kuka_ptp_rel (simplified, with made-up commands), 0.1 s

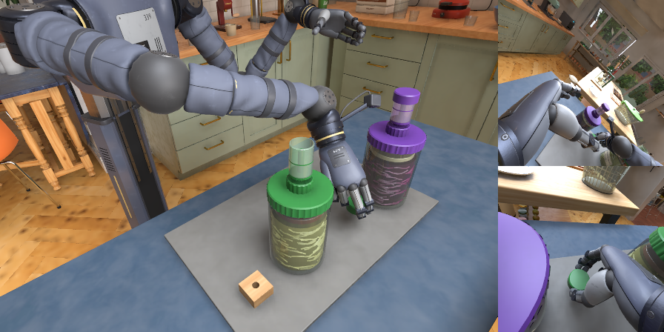R joints 82 7 -107 61 49 -77 133, 700 -72 67, 28 15 -95, 50 -87 1, 37, tips 15 19 124, 24 71 125, 7 72 125, -10 40 62, -21 40 56. L joints 19 20 23 120 64 -74 59, 544 261 329, 37 -91 -19, -93 -38 2, 96, tips 15 12 123, 21 -106 124, 4 -106 125, -13 -107 122, -28 -104 102. Torso joints 699. Base. Camera 737 -572 498, -42 70 -58, 88 47 -6

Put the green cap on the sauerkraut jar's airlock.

R: PTP_REL {A1 2.32, A2 1.50, A3 1.08, A4 2.38, A5 1.37, A6 -0.61, A7 -2.25}
R: GRIP(22.7)
R: SET_ring({ring_x 0.0, ring_y 0.0, ring_z -1.6})
R: SET_little({little_x -0.4, little_y -0.2, little_z -1.7})
L: PTP_REL {A1 0.28, A2 0.15, A3 -0.02, A4 -0.01, A5 0.01, A6 -0.17, A7 0.27}
SET_torso({t1 -2.1})
